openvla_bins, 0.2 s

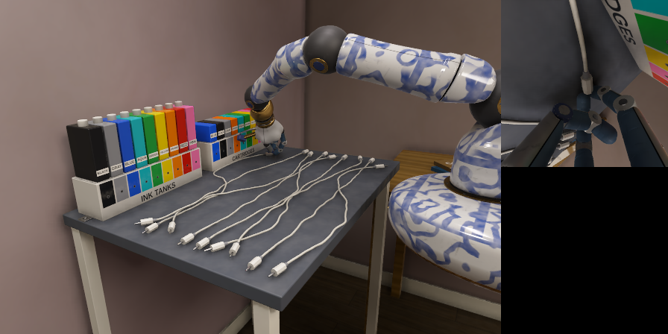R 86 -50 1242, 27 60 75, 32 -79 52, 14, tips 0 28 101, 12 9 150, 1 -2 141. Base. Camera 352, -4 -95 -31

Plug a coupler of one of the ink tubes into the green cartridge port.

128 128 128 128 128 128 0 128 128 128 128 128 128 126 130 129 128 128 128
